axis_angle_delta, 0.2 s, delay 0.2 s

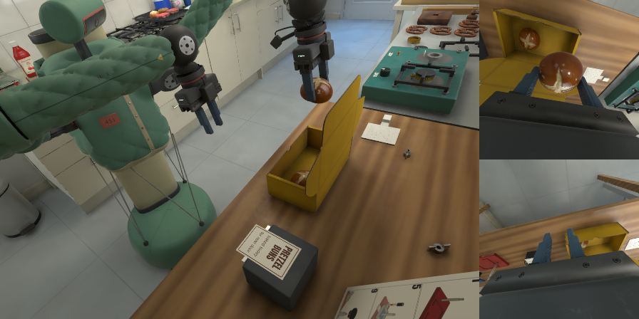R 599 155 1021, 19 8 -98, -29 96 2, 30. L 737 402 1064, 16 6 -98, -28 96 1, 73. Base. Camera 1136 -98 1402, -65 38 -66, 60 78 -15

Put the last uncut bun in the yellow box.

right position: 6.0 1.1 0.9; rotation: 0.08 -0.07 0.99 18.4
left position: 1.1 -1.5 -9.7; rotation: -0.83 -0.55 0.01 0.5; gripper: 7.2
